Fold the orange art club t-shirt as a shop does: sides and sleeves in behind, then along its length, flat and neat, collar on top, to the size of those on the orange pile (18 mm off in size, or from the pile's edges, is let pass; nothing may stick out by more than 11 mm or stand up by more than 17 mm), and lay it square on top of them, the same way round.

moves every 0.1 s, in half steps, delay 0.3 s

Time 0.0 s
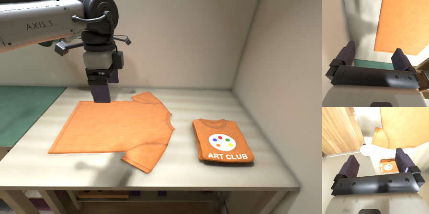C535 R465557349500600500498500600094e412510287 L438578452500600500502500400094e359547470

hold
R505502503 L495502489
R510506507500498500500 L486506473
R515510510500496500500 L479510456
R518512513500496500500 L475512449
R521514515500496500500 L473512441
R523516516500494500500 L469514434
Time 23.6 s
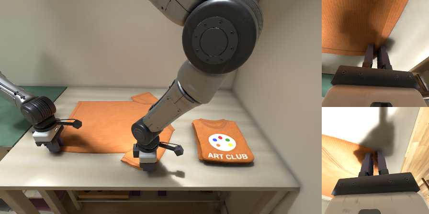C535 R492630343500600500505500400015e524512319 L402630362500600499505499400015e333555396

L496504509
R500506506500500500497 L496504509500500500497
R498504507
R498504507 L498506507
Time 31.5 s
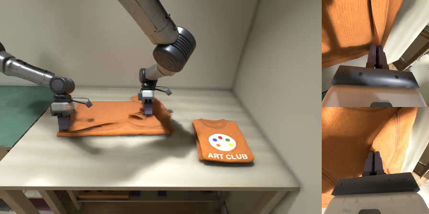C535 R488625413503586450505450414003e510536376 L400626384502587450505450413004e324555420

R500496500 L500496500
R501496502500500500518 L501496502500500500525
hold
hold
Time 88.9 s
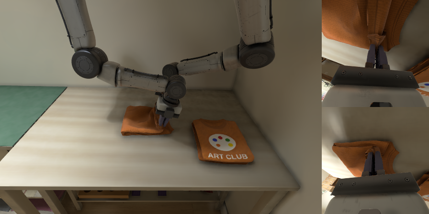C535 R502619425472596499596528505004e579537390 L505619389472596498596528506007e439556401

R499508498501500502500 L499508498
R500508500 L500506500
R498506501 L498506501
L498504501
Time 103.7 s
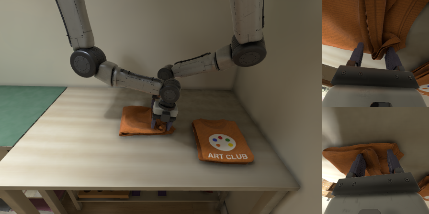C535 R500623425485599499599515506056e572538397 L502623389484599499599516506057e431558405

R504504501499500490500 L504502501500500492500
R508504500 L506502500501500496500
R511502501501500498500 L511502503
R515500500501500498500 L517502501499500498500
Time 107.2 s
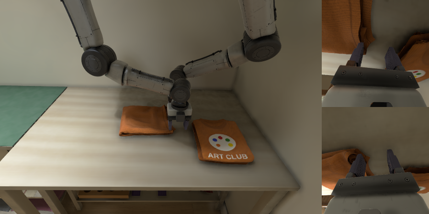C535 R523624426500600500600500506056e582532394 L522623390501600500600499506057e444556405

R496476501 L496480499
R492472500e509496495 L494478500
R489476499 L494478500500502500500
R487482498 L491484498
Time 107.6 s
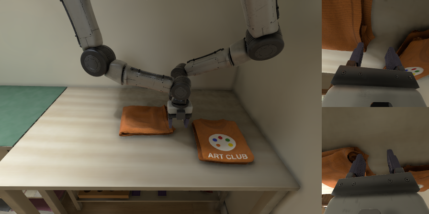C535 R523620426500600500600500505056e584530394 L521620390501600500600499506057e442556405

R481488499 L487490499
R475494499 L481494499
R464496498 L475498499
R458496498 L470498498
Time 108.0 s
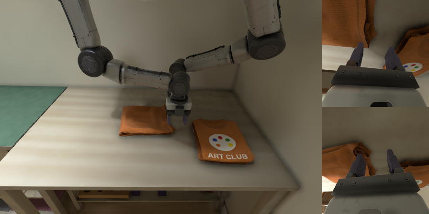C535 R521616426501600500600499506056e585530394 L520616389501600500600499505057e440557405

R456498498 L468498499
R460498499 L468498499e473502506
R470498498 L477498498e479500508
R480500497 L485500500
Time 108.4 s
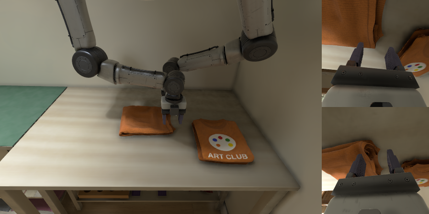C535 R513615426500600500600500506056e581533396 L514615389501600500600499505057e435558405

R491500498
L498500501
R501500502
hold
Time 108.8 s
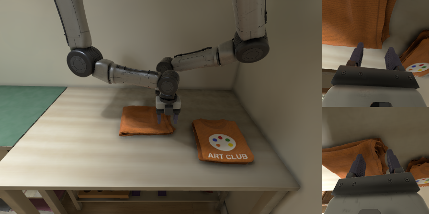C535 R507615425500600500600500506056e576535398 L509615389501600500600499505057e430558406

R498500499 L499500498
R493500498 L496500499
R487502498 L491502498500498500500
R475502499501498502500 L483502499
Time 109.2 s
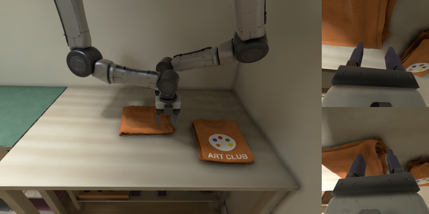C535 R507615425500600500600500506056e576535398 L509615389501600500600499505057e430558406

R468502497 L478502496501498502500
R466504497500498500500 L476506496501498502500
R468506497 L476506496
R472504498 L481506499500498500500
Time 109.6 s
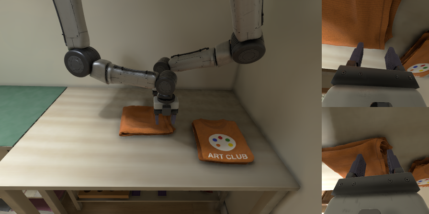C535 R502615425500600500600500506056e573537399 L506616389500600500600500506057e427558406

R480504497500498500500 L489506497
R494506500 L496508499
R502510499 L500510500
R506512500 L504512501
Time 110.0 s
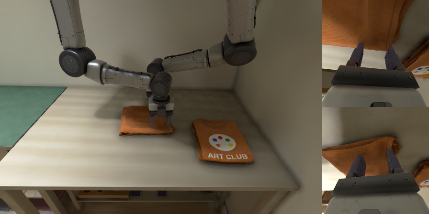C535 R496617424500600500600500508056e568539400 L502617388500600500600500508057e423558405

R510514499 L506514500
R513516501 L506516500
R513518501 L506518500
R513518501 L506518500
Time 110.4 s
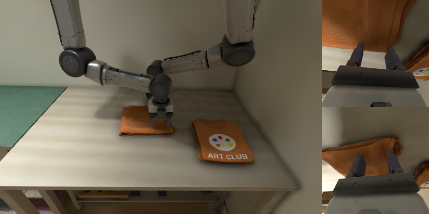C535 R497619424500600500600500508056e567539400 L502620388500600500600500508057e424558405

R511516501 L506516500
R509514502 L506514500
R508514500 L504512501
R506512500 L502512501
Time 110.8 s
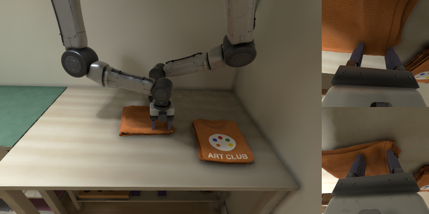C535 R500623425500600500600500508056e568539399 L504623388500600500600500508057e426558405

R504510501 L502510501
R502510501 L502508499
R504510501 L502508499500500500497
R502508499 L502506499500500500509
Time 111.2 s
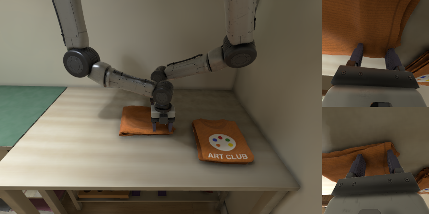C535 R501626425500600500600500508056e568540398 L505626388500600500600500508057e428558405

R502504499 L502504501
hold
hold
hold
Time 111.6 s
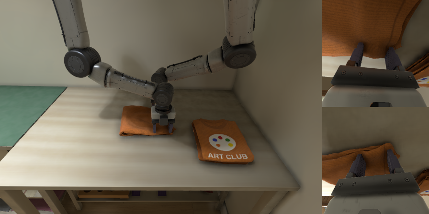C535 R502627425500600500600500508056e567540398 L505627388500600500600500508057e428558405

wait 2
R500502500 L500502500
R500504500 L500504500
R500506500 L500506500
R500506500
R502506499 L500504500
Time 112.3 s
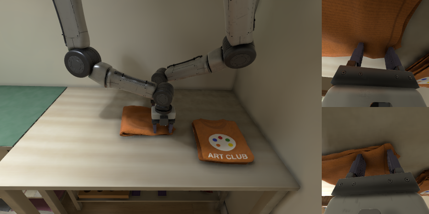C535 R502628425500600500600500508056e567540398 L505628388500600500600500508056e428558405

hold
R502506499 L500506500
hold
hold
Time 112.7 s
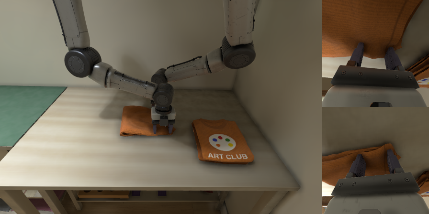C535 R502628425500600500600500508056e567540398 L505628388500600500600500508056e429558404

hold
R502506499
L500506500
R502506499
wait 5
R502506499502502499497 L498506501500500500497
R500506500 L498506501500500500497
R498506499499500498492 L496504499500500500492
R496506499 L494506500
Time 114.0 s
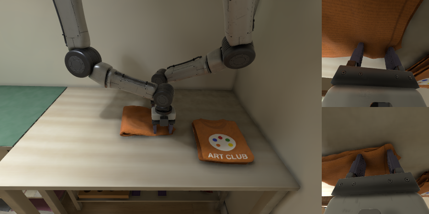C535 R502629425499600500600501508056e567540398 L505628388500600500600500508056e429558404

R498506499500500500497 L494506500500500500490
R498506499 L494506500
R496506499502500499495 L492506500500500500495
R493508498 L491506498
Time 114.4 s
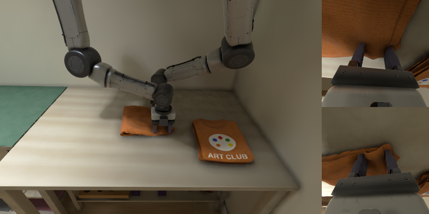C535 R501629425500600500600500508046e566541398 L505628388500600500600500508046e428558404

R495508497499500498496 L491508498500500500496
R493506498 L489508499
R493506498500500500496 L489506499500500500495
R493508498 L489508499
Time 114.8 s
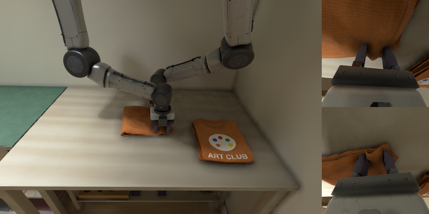C535 R500629425499600501600501508041e566541398 L504628388500600500600500508042e427558404

R493508498500500500495 L489508499501500502495
R491506498 L487508499
R493508498500500500495 L489508499498500501496
R491508498 L487508499
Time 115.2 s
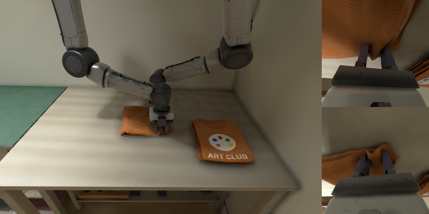C535 R500629425499600500600501508031e565541398 L503628388500600500600500508031e426558404

R493506498502500499496 L487508499501500502495
R491506498 L487508499
R491508498500500500494 L489508499501500502495
R491508498 L487508499
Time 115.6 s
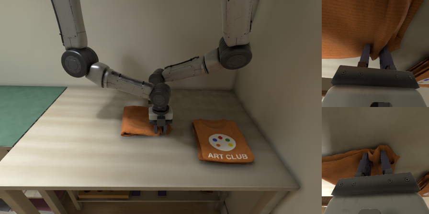C535 R499629425500600500600500508024e564541398 L502628388500600500600500508024e425558404

R493506498500500500495 L487508498500500500495
hold
R493508498500500500494 L489508499499500502495
hold
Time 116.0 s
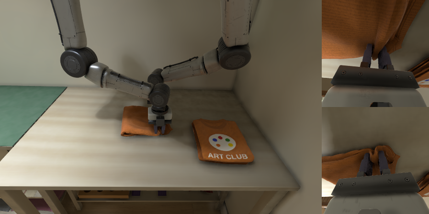C535 R498628425500600500600500508020e563542398 L501628388500600500600500508020e425558404

R496506499500500500495 L492508500501500502495
hold
R496508499501500502494 L491508498501500502497
hold
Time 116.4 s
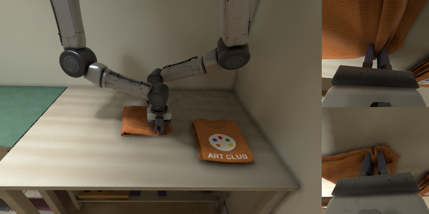C535 R497628425500600500600500508014e563542398 L501628388500600500600500508014e424558404

R498506499500500500495
R498506499500500500495
R498506499500500500495
hold
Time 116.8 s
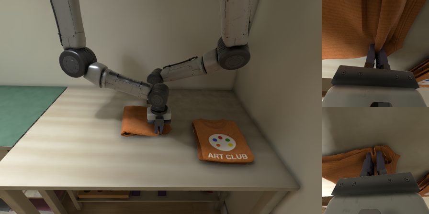C535 R497628424500600500600500508010e563542398 L501628388500600500600500508008e424558404

R498508499
hold
hold
R498506499
hold
hold
hold
hold
hold
hold
hold
hold
hold
hold
hold
hold
hold
hold
hold
hold
R498508499
hold
R498506499
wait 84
R496502499 L494504500
R496500499 L491502498
R496496499 L491496498
R496488499 L494490500
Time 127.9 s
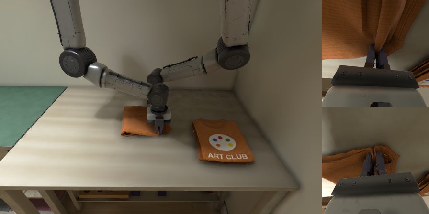C535 R497628424500600500600500508010e563542399 L501628388500600500600500508008e424558404

R498484501 L496484499
R498482501 L496482499
R496480499 L496480499
R496478501 L498480501
